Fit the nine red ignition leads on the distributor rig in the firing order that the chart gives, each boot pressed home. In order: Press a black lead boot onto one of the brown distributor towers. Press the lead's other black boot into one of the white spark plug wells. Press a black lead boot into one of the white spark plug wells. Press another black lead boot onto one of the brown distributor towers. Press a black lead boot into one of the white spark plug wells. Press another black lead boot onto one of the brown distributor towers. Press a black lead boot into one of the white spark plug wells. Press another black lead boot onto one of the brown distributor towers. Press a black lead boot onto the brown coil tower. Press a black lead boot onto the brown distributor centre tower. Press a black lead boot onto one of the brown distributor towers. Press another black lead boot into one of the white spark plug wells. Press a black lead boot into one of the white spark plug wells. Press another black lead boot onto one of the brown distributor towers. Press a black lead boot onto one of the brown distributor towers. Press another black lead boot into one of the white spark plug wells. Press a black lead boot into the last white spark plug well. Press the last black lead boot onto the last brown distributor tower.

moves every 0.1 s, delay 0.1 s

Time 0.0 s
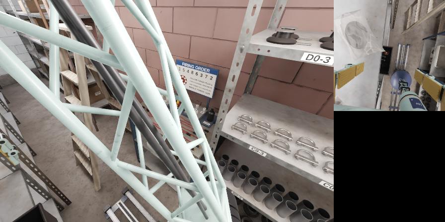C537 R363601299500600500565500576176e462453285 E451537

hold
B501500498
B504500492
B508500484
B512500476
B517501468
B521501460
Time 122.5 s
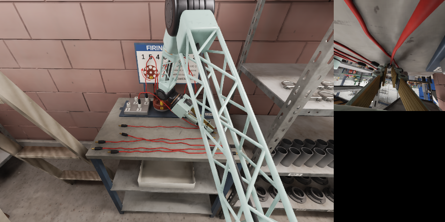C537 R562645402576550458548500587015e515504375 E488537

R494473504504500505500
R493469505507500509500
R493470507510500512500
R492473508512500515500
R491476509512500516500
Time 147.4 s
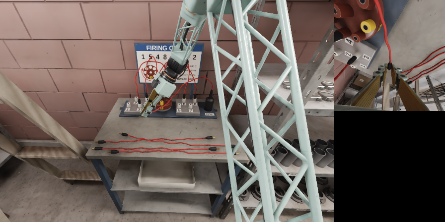C537 R467627420447584487538510408015e530476350 E488537

R501479501515500486500
R502480501515500486500
R502482500515500486500
R503482501515499486500
R503484501515499486500
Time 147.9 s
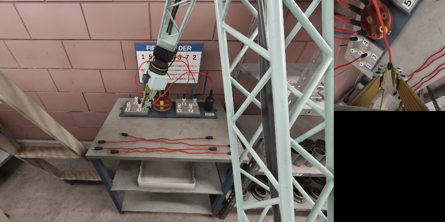C537 R468618420465593508542524412015e525462328 E488537

R503485501514499486500
R502487501513499486500
R503489501512498487500
R503490501511498488500
R503491502511498489500
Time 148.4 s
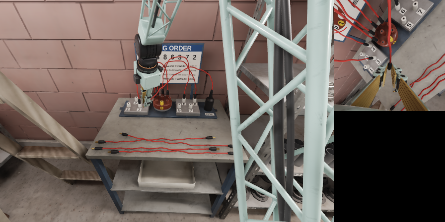C537 R470610420487594532552534421015e521455313 E488537

R504492502510498489500
R505493502510498488500
R505493503510497487500
R505493504511496486500
R506494505511496486500
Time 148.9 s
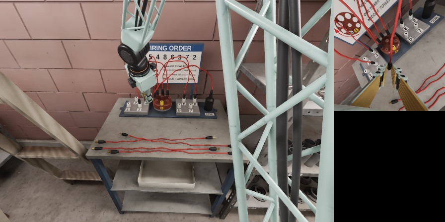C537 R473605421503588547563535431015e517453306 E488537

R507494506510495485500
R509496508510493484500
R510497509509492483500
R511498511508492483500
R511500514505491484500
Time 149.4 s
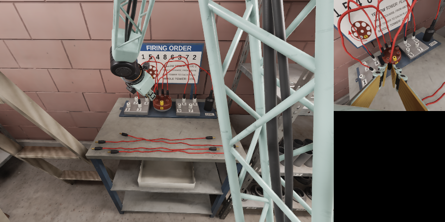C537 R477603425518576562579527445015e511454305 E488537

R513503517504489484500
R515505521502488485500
R516506525500487487500
R516508530498488490500
R516509533498490493500
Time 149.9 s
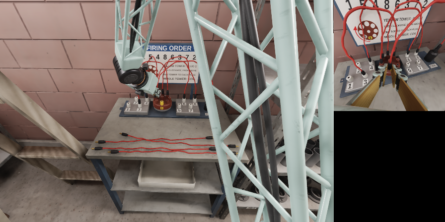C537 R484605436523569569593506464015e508458311 E488537

R514509535499494496500
R511508532500497499500
R508509526
R506507517
R503506509
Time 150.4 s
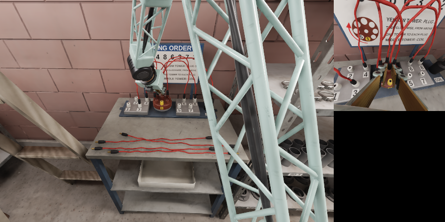C537 R490610451521570568596500471015e510462323 E488537

R501504504
R500501501
hold
hold
hold
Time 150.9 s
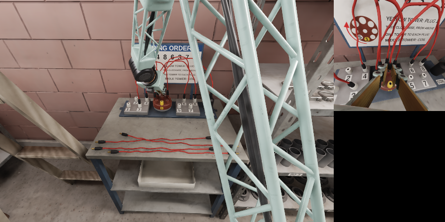C537 R491611453520569569596501471015e510464326 E488537

hold
R500503500501499500500
R499507499
R500510500501499501500
R500510500
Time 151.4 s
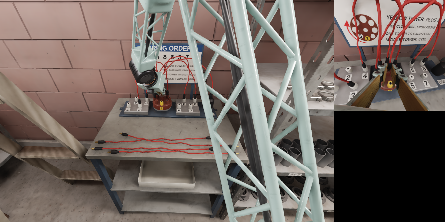C537 R491613453520569570596501472015e510464326 E488537

R500507500
hold
hold
hold
R500507500
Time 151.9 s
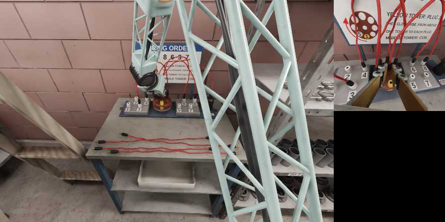C537 R491615453519569570596502472015e509465328 E488537

R500513500
R500516500
R500515499
R500514500
hold
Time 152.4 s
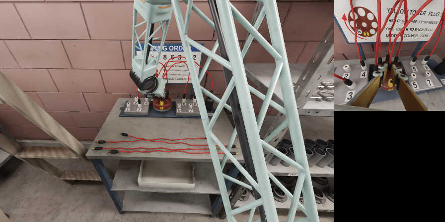C537 R491618453519567572596502472015e507467330 E488537

R500504500
R500499500
R500497500498499501500
hold
hold
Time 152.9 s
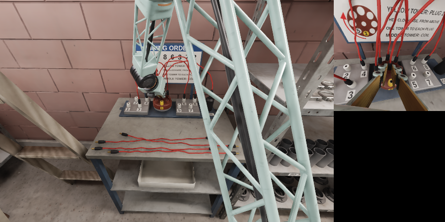C537 R491618453519569569596501473015e508466330 E488537

R500499500501500500510
hold
R499498498
R498496493
R496491485
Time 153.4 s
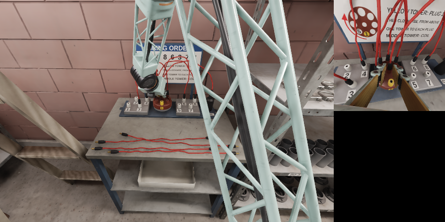C537 R491617453518569570596502473026e509466329 E488537

R494487478499501500500
R492487473498502501500
R491488472497504504500
R491493475495506508500
R491498480493509511500
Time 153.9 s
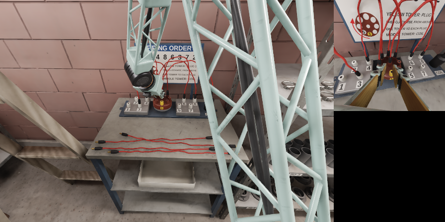C537 R487611440518571568595505469026e510461319 E488537

R491502485492510513500
R491503487492511514500
R491502487491511515500
R491503487491510515500
R491504486491510515500
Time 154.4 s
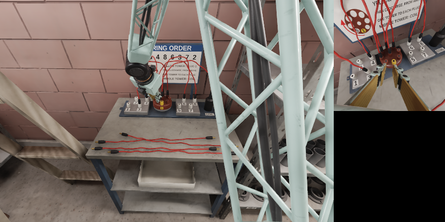C537 R483611433513581557586520453026e513457314 E488537

R490505486491510515500
R490505486491511515500
R491505486492511516500
R491506485492510516500
R491506485492510515500
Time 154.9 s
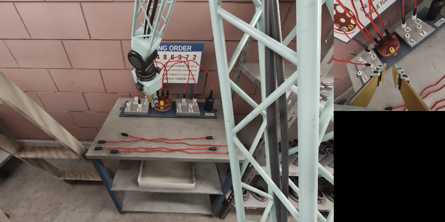C537 R478614425499590543565534432026e517456313 E488537

R490507485491510515500
R490507485491510515500
R491508485492509515500
R491507485492509514500
R491508485492509514500
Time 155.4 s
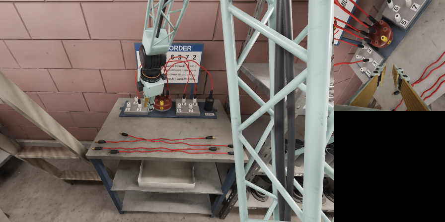C537 R473617417483593533542537417026e521455313 E488537

R491508485492509514500
R493508485493509514500
R492508486493509514500
R492508485493509514500
R491509485493509514500
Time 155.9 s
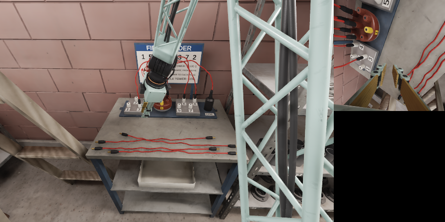C537 R469621409468591527521535409026e524455314 E488537

R491510483492509514500
R491511483492510515500
R491511482492510515500
R491512482492510515500
R491513482492510516500
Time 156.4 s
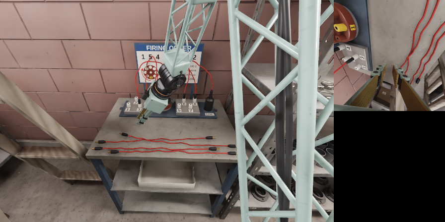C537 R464626399450583523494523403026e526457318 E488537

R491513481492511516500
R491513481492510515500
R491513482493509514500
R492513484493509513500
R495510488495507510500
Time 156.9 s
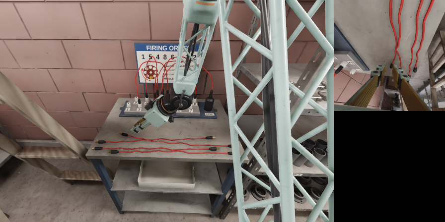C537 R459633389434572524472506404026e526461328 E488537

R497506492497503507500
R499503497
R500501499499500501500
hold
hold
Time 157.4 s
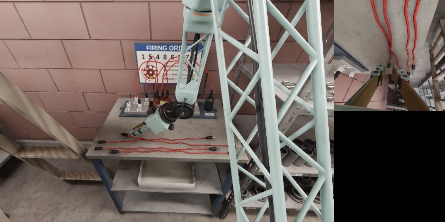C537 R458635387430567525466500406026e526465334 E488537

R495502501501500502500
R488504503502500505500
R479508508503500509500
R473510511504499512500
R472513511504500512500
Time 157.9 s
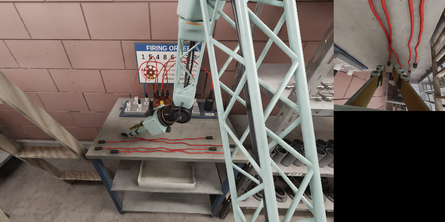C537 R452637389425560527466500406026e523469340 E488537

R477514509504500510500
R484514506503500507500
R491514504
R496510501
R499506500
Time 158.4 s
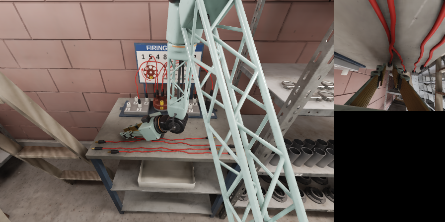C537 R443644392418550529467500406026e515484357 E488537

hold
hold
hold
R500500500500500500474
hold
hold
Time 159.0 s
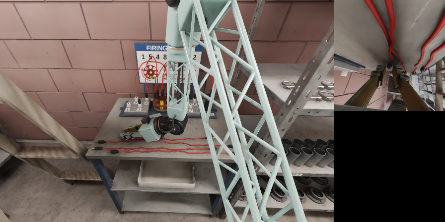C537 R442645392418550529467500406023e515486358 E488537

hold
hold
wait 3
R501496500
R503491500
R506484501501499498500
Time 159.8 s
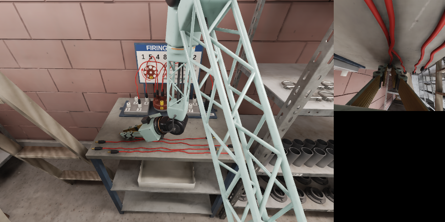C537 R443645392418550529467500406015e515485358 E488537

R509480504502496496500
R512478510504493493500
R515480517505491490500
R517482522507489488500
R518484523508489486500
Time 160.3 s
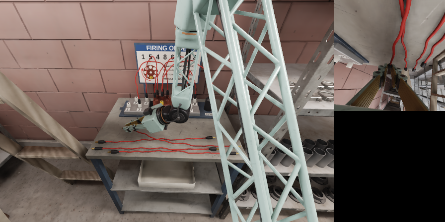C537 R448635396420555525475508403015e523474347 E488537

R518485522508489486500
R517485521508489486500
R517486521508489486500
R517487520509490486500
R517487520509490487500
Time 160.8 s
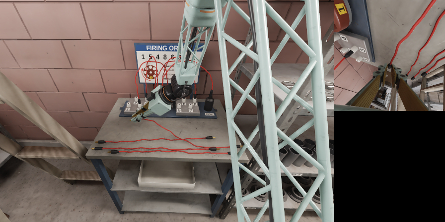C537 R456628407429568517498523403015e529466337 E488537

R517487518509489487500
R517488518508489486500
R517488517508489486500
R517489516508489486500
R516490515508489486500
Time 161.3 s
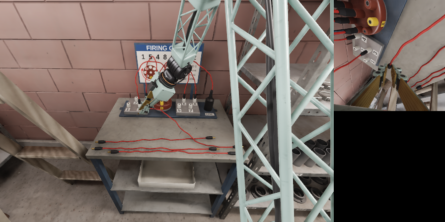C537 R466621418445582516527536411015e531462330 E488537

R516490515509489486500
R516491514509489486500
R516492512508488486500
R516492512508488486500
R517493512508489486500
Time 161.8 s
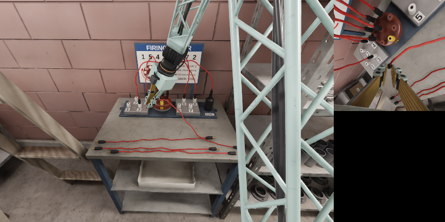C537 R475616425459590518551539423015e530460325 E488537

R517493511508489486500
R516494510508489486500
R516495509508489486500
R516495508508489486500
R517495508508489486500
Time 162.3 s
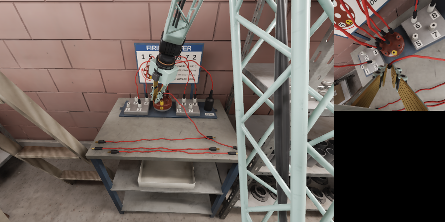C537 R485611432478594526576533444015e529458322 E488537

R517496507508489486500
R517496507509489486500
R517497506509488486500
R517497505508489486500
R517498504508489486500
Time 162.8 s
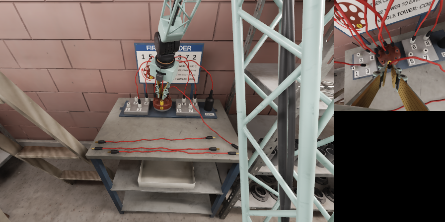C537 R494608437493593537592521467015e528456318 E488537

R516498504508489486500
R515500508507490487500
R513502514505493489500
R510506522503496493500
R507508527502498496500
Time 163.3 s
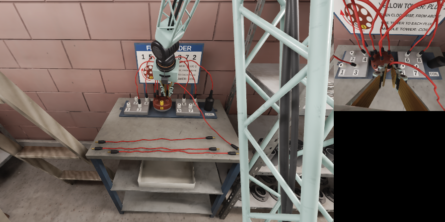C537 R501607442504588548599503487015e527456317 E488537

R505510525
R504509518
R502506510
R501505504
hold
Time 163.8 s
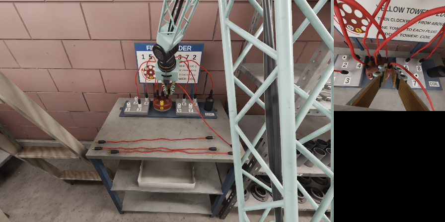C537 R504611453506587549599500488015e526460326 E488537

R500501499
hold
hold
hold
hold
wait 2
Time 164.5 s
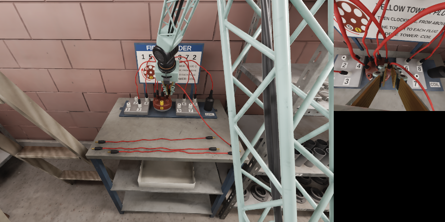C537 R504612453506586550599500488015e526461326 E488537

R501504500
R501508499
R500511500
R500510500
R500507501
hold
